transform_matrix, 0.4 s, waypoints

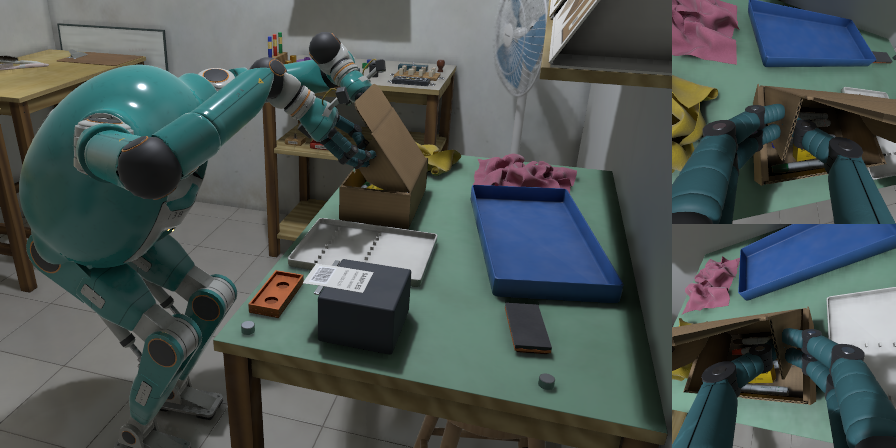R 602 -98 142, 72 28 -63, 12 -95 -29, 0, tips 0 -8 145, 12 5 144, -12 7 147. L 601 96 139, 72 -28 -63, -12 -95 29, 0, tips 0 7 146, 12 -7 145, -12 -10 147. Base. Camera 895 -1217 548, -27 86 -43, 95 30 1
right matrix: 0.680 0.118 0.723 0.602 -0.132 -0.951 0.279 -0.098 0.721 -0.285 -0.632 0.142; gripper: 0.000; thumb: 0.000 -0.008 0.145; index: 0.012 0.005 0.144; middle: -0.012 0.007 0.147
left matrix: 0.678 -0.121 0.725 0.601 0.132 -0.950 -0.282 0.096 0.723 0.287 -0.629 0.139; gripper: 0.000; thumb: 0.000 0.007 0.146; index: 0.012 -0.007 0.145; middle: -0.012 -0.010 0.147
base: 0.000 0.000 0.000

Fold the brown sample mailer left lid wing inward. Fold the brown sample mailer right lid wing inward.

right matrix: 0.583 0.197 0.788 0.587 -0.111 -0.942 0.317 -0.098 0.805 -0.272 -0.527 0.107; thumb: 0.000 0.012 0.134; index: 0.012 -0.005 0.141; middle: -0.012 -0.012 0.137
left matrix: 0.585 -0.196 0.787 0.585 0.111 -0.942 -0.318 0.095 0.803 0.273 -0.529 0.104; thumb: 0.000 -0.015 0.134; index: 0.012 0.006 0.140; middle: -0.012 0.008 0.138
